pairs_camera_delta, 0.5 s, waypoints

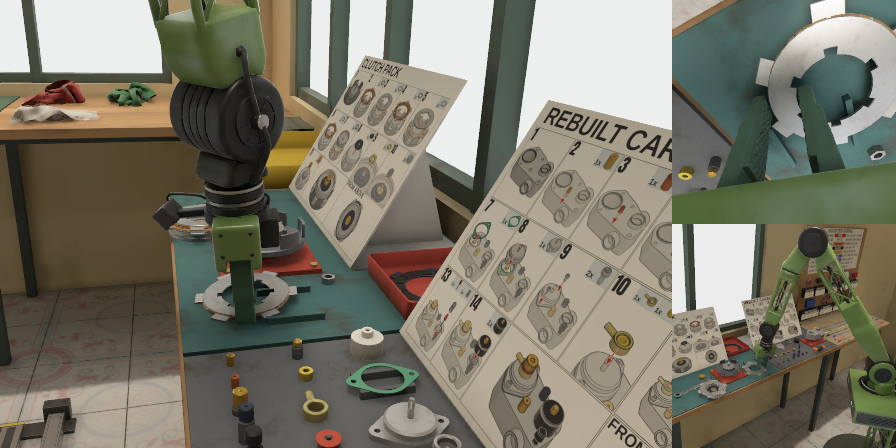R -106 107 730, 2 91 41, -12 -40 91, 27. Base. Camera 1154, 4 -94 -33

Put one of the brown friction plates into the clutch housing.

position x=+2 y=-36 z=-13 rotation rx=+0.1 ry=+0.1 rz=+0.0 | base forward=+0 left=+0 turn_left=+0.0
